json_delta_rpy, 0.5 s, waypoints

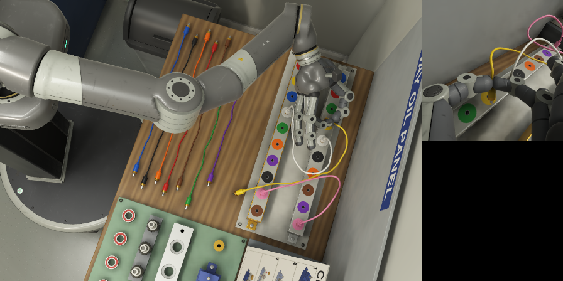R 822 21 74, 47 -75 -47, -80 -59 13, 0, tips 0 -12 157, 30 94 177, 0 9 159, -30 93 176. Base. Camera 543 -364 1408, -2 23 -97, 99 10 0

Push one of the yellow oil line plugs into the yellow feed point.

{"arm": {"position": {"x": 9.5, "y": -6.7, "z": 3.6}, "rotation": {"roll": -7.6, "pitch": -6.3, "yaw": -0.1}, "thumb": {"thumb_x": 0.0, "thumb_y": 3.1, "thumb_z": -2.0}, "index": {"index_x": 0.0, "index_y": 0.7, "index_z": -0.8}, "middle": {"middle_x": 0.0, "middle_y": -6.0, "middle_z": -3.1}, "ring": {"ring_x": 0.0, "ring_y": 0.8, "ring_z": 0.0}}}
